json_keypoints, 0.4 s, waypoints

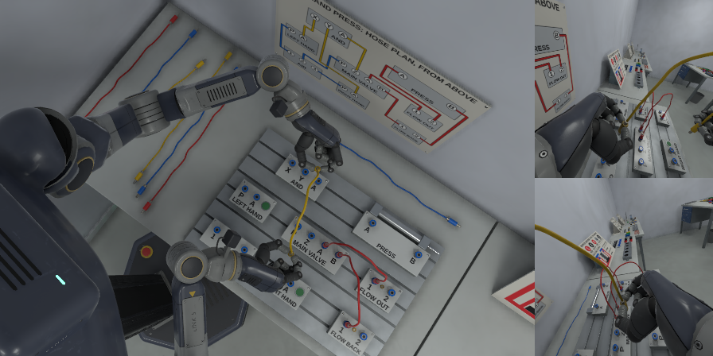R 357 -111 244, 77 12 -62, 17 -99 3, 2, tips 18 34 106, 18 58 109, 7 45 63, -10 43 56, -22 42 51. L 494 12 253, -43 -63 -65, -78 62 -9, 2, tips 18 -34 107, 18 -58 107, 6 -45 64, -10 -43 57, -22 -42 52. Base. Camera 289 -117 1237, 10 17 -98, 86 -50 0
{"right": {"points": [264.2, -125.3, 318.9, 355.2, -100.4, 243.9, 359.0, -122.2, 244.5], "thumb": [17.9, 34.2, 105.8], "index": [18.2, 57.8, 108.6], "middle": [6.6, 44.8, 63.3], "ring": [-10.0, 42.6, 56.0], "little": [-21.8, 41.5, 51.2]}, "left": {"points": [544.7, 87.2, 330.8, 484.9, 18.8, 251.6, 502.4, 4.8, 253.6], "thumb": [18.1, -34.1, 106.5], "index": [18.4, -57.9, 107.4], "middle": [6.3, -45.2, 63.6], "ring": [-9.8, -43.2, 56.9], "little": [-22.0, -41.5, 51.6]}, "base": [0.0, 0.0, 0.000]}

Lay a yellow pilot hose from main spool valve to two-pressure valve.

{"right": {"points": [297.4, -112.8, 240.5, 385.5, -88.2, 162.2, 388.9, -107.9, 162.4], "thumb": [18.1, 38.4, 103.9], "index": [19.2, 50.8, 104.6], "ring": [-10.5, 42.1, 56.5], "little": [-21.4, 41.5, 51.2]}, "left": {"points": [581.7, 89.9, 243.5, 515.5, 19.7, 171.4, 531.5, 7.0, 172.1], "thumb": [19.2, -41.1, 102.5], "index": [20.4, -50.9, 103.3], "middle": [6.3, -44.4, 63.2], "ring": [-9.8, -43.2, 55.9], "little": [-22.0, -41.5, 50.6]}, "base": [0.2, 0.0, 0.000]}
